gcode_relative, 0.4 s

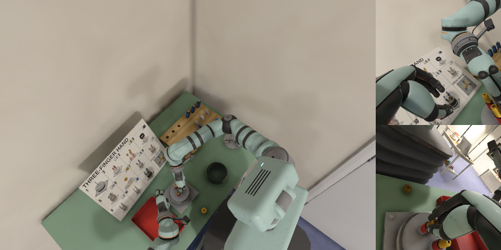R 374 -47 902, -8 -2 -100, -60 80 3, 4, tips 12 31 105, 21 46 106, 5 47 105. L 406 50 972, 29 -47 -83, -79 37 -49, 24, tips 13 -21 104, 18 -58 105, 4 -58 105. Base. Camera 130 259 2086, 30 -44 -85, -84 -54 -1

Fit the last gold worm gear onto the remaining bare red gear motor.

T1 G91 G1 X0.0 Y0.0 Z0.0 A0.0 B0.0 C0.0 S9.3
T1 M100 (thumb) -1.6 -7.4 1.3
T1 M100 (index) 0.4 6.9 1.3
T1 M100 (middle) 0.0 4.2 0.6
T2 G91 G1 X0.0 Y0.0 Z0.0 A0.0 B0.0 C0.0 S24.1
